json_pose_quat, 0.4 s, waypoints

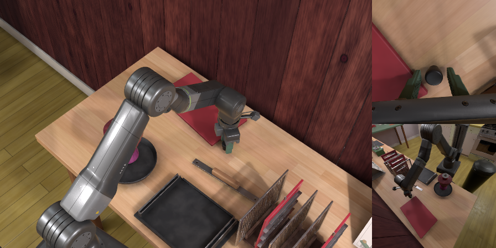R 662 -154 25, 0 0 -100, -68 -73 0, 46. Base. Camera -244 -587 1420, 51 34 -79, 56 -83 0
{"arm": {"position": [0.662, -0.154, 0.025], "rotation": [0.000, -0.930, 0.366, 0.001], "gripper": 0.046}, "base": [0.000, 0.000, 0.000]}

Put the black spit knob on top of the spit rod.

{"arm": {"position": [0.662, -0.153, 0.025], "gripper": 0.000}}
